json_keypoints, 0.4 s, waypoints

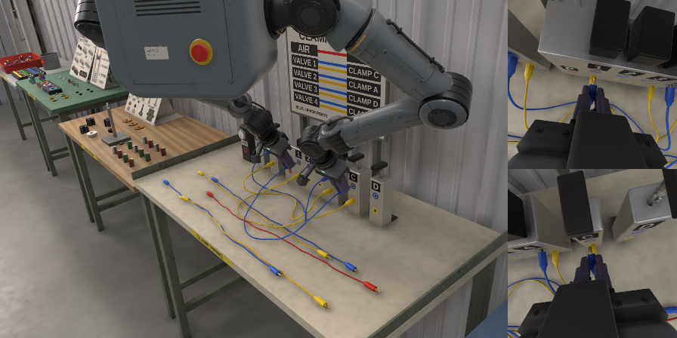R 325 -240 114, 41 -28 -87, -56 -83 0, 13. L 461 -37 113, 42 -29 -86, -56 -83 0, 13. Base. Camera -850 -446 774, 83 34 -44, 33 -94 -9
{"right": {"points": [275.9, -206.8, 217.7, 334.3, -226.7, 113.5, 316.1, -254.0, 113.6]}, "left": {"points": [410.0, -2.6, 215.8, 451.3, -50.7, 112.7, 469.7, -23.6, 112.6]}, "base": [0.0, 0.0, 0.000]}

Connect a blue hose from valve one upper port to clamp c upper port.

{"right": {"points": [297.6, -224.4, 218.2, 352.0, -249.3, 113.8, 340.9, -266.0, 113.9]}, "left": {"points": [432.2, -17.2, 218.0, 478.0, -60.4, 115.4, 489.1, -43.7, 115.2]}}
